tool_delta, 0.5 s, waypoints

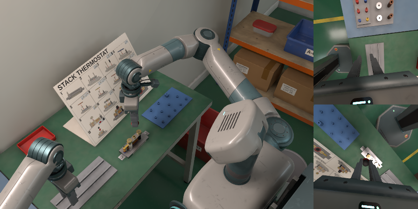R -94 911 734, 1 100 0, -2 0 -100, 23. L -291 909 418, 1 100 0, -80 1 60, 33. Base. Camera 1026, -1 74 67, 100 1 0

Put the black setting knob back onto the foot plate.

R479539501500500448489 L500500500 B500500500
